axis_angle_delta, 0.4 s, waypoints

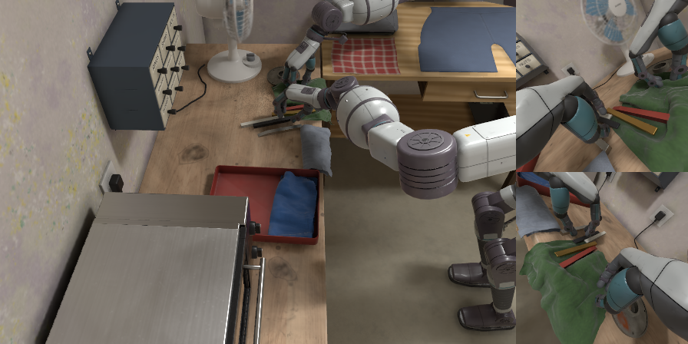R 804 -348 840, 0 0 -100, 82 57 0, 15, tips 21 41 152, 30 76 154, 6 77 154. L 834 -163 858, 37 -14 -92, -86 33 -40, 22, tips 21 -37 153, 30 -79 155, 6 -79 155. Base. Camera 791 1004 1855, 9 -67 -74, -100 -9 -4

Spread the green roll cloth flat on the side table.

right position: 0.0 -0.1 -0.1; rotation: -0.62 -0.20 0.76 0.6; gripper: 1.6; thumb: 0.0 -0.1 0.1; index: 0.0 0.1 -0.1; middle: 0.0 0.0 -0.1
left position: 1.5 0.3 1.7; rotation: 0.49 0.52 -0.70 7.9; gripper: 2.3; thumb: 0.0 0.1 0.1; index: 0.0 0.0 0.0; middle: 0.0 0.0 0.0
base: 0.1 0.0 0.0
